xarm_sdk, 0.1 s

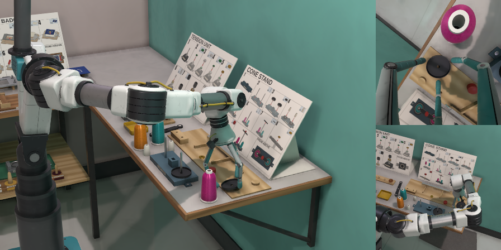R 586 -387 29, 16 -14 -98, -17 97 -17, 79, tips 0 -46 199, 40 23 199, -40 23 199. Base. Camera -213 -1968 1037, 34 84 -41, 93 -38 0
arm.set_servo_cartesian([585.6, -386.7, 29.3, -170.1, 7.5, -168.9])
arm.set_gripper_position(382)
arm.move_thumb(0.0, -45.5, 199.2)
arm.move_index(39.9, 23.0, 199.4)
arm.move_middle(-39.6, 22.6, 199.5)
base.move(0.0, 0.0, 0.0)

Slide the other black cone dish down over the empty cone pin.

arm.set_servo_cartesian([586.8, -388.4, 23.2, -170.1, 7.5, -168.8])
arm.set_gripper_position(384)
arm.move_thumb(0.0, -45.2, 199.2)
arm.move_index(40.3, 23.1, 199.4)
arm.move_middle(-39.9, 22.7, 199.5)
base.move(0.0, 0.1, 0.0)
